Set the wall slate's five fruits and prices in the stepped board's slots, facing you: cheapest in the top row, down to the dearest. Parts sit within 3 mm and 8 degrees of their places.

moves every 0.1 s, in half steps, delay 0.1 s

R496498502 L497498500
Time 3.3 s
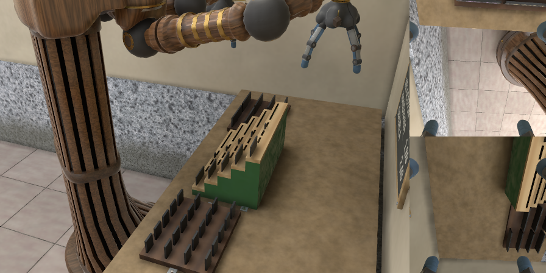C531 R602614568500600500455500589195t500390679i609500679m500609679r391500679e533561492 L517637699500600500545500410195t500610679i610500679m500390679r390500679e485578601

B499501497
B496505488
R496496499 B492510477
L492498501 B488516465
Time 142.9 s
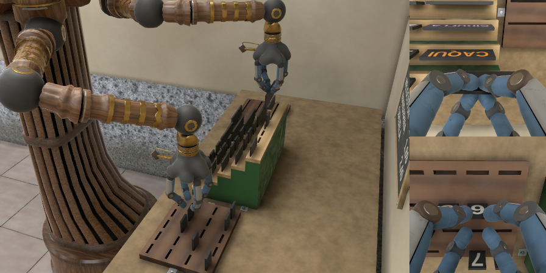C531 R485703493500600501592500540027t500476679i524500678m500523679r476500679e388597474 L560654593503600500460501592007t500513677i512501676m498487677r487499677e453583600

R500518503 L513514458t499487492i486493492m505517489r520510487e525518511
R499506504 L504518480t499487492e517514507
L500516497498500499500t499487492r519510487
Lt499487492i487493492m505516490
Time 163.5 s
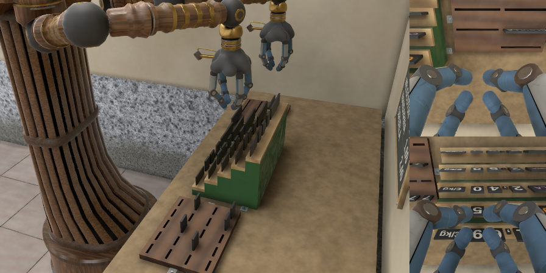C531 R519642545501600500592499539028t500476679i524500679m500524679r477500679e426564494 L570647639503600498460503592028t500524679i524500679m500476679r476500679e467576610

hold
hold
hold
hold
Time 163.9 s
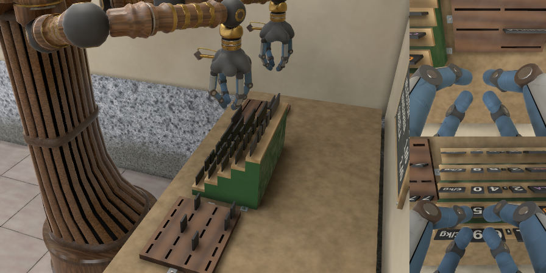C531 R519642545501600501592499539028t500476679i524500679m500524679r477500679e426564494 L570647639503600498461503592028t500524679i524500679m500476679r476500679e467576610

hold
hold
hold
hold
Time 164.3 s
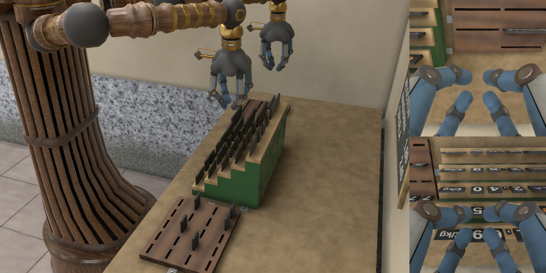C531 R519642545501600501592499539028t500476679i524500679m500524679r477500679e426564494 L570647639503600498461503592028t500524679i524500679m500476679r476500679e467576610

done
